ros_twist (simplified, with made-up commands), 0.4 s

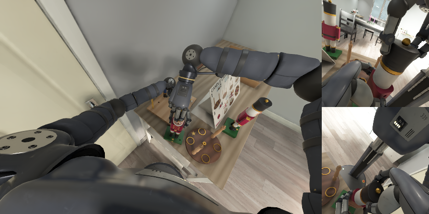R 374 9 295, 0 0 -100, -100 5 0, 46, tips 15 16 124, 23 77 125, 6 77 125, -10 40 62, -21 40 56. L 379 8 178, -83 3 -55, 4 100 0, 59, tips 15 -9 124, 24 -83 125, 6 -83 125, -10 -43 56, -22 -42 51. Base. Head 17 56. Camera 118 21 696, 53 16 -83, 29 -96 0

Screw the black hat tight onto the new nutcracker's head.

right_twist: {linear: {x: 0.000, y: 0.001, z: -0.002}, angular: {x: -0.01, y: -0.01, z: -2.04}}
right_gripper: {position: 0.031}
right_thumb: {thumb_x: 0.000, thumb_y: 0.000, thumb_z: 0.000}
right_index: {index_x: 0.000, index_y: 0.000, index_z: 0.000}
right_middle: {middle_x: 0.000, middle_y: 0.000, middle_z: 0.000}
right_ring: {ring_x: 0.000, ring_y: 0.001, ring_z: -0.010}
right_little: {little_x: -0.001, little_y: 0.000, little_z: -0.006}
left_twist: {linear: {x: 0.000, y: 0.000, z: 0.000}, angular: {x: 0.00, y: 0.00, z: 0.00}}
left_gripper: {position: 0.044}
left_thumb: {thumb_x: 0.000, thumb_y: 0.000, thumb_z: 0.000}
left_index: {index_x: 0.000, index_y: 0.000, index_z: 0.000}
left_middle: {middle_x: 0.000, middle_y: 0.000, middle_z: 0.000}
left_ring: {ring_x: 0.000, ring_y: 0.000, ring_z: 0.000}
left_little: {little_x: 0.000, little_y: 0.000, little_z: 0.000}
cmd_vel: {linear: {x: 0.000, y: 0.000}, angular: {z: 0.000}}
head: {pan: 0.00, tilt: 0.00}
